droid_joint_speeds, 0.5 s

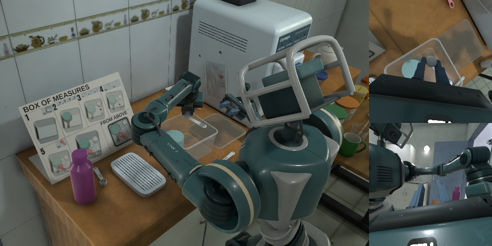R joints 16 21 4 107 -42 88 -74, 358 -149 255, -25 90 37, 94 14 30, 32. L joints 96 3 -90 75 84 -71 -149, 527 -119 161, 29 -29 -91, -70 -72 1, 23. Torso joints 329. Base. Camera -285 709 956, 57 -57 -59, -67 -74 6

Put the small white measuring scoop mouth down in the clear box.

[0.00, 0.00, 0.00, 0.00, 0.00, 0.00, 0.00, 0.71, -0.05, -0.13, -0.03, -0.18, -0.03, 0.02, -0.11, 0.86, 0.000, 0.000, 0.000, 0.000]
